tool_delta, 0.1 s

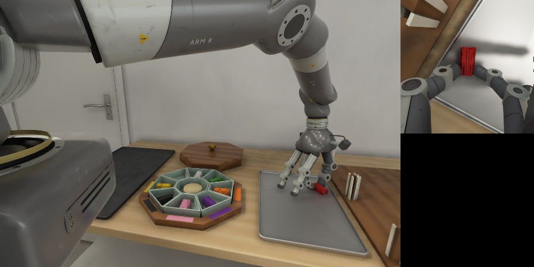R 361 345 633, 4 99 -11, -95 1 -31, 19, tips 0 -23 176, 30 106 171, 0 20 178, -30 107 170. Base. Camera 1193, -1 27 96, 100 2 0

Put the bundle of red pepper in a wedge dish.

R501501495500500500485t500504499i500499501m500493498r500496502 B500500500
